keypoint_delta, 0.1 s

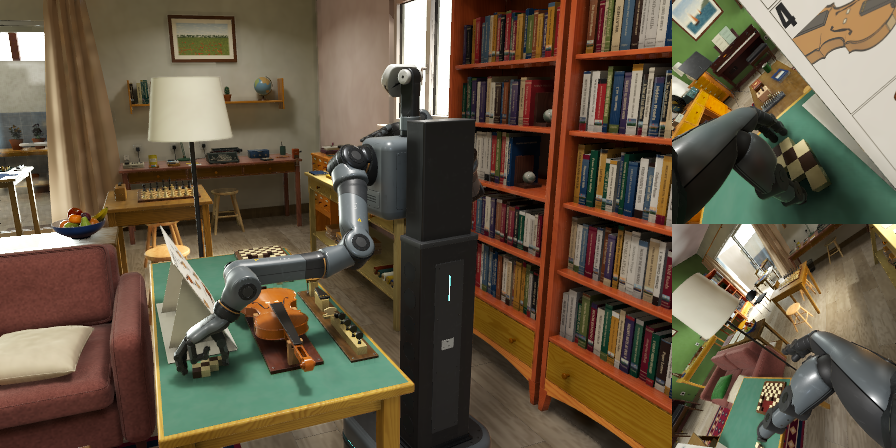R 139 199 2169, -79 32 -51, -43 30 85, 96, tips 17 -13 122, 29 106 124, 6 107 125, -18 107 121. L -332 637 1157, 0 100 -1, 96 0 28, 80, tips 17 2 124, 28 -95 125, 6 -95 125, -13 -40 66. Camera 661, -1 25 97, 100 2 0

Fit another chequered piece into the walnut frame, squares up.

R500500500 L500500500488500496513500503t500492500i499509500m500509500r500500499
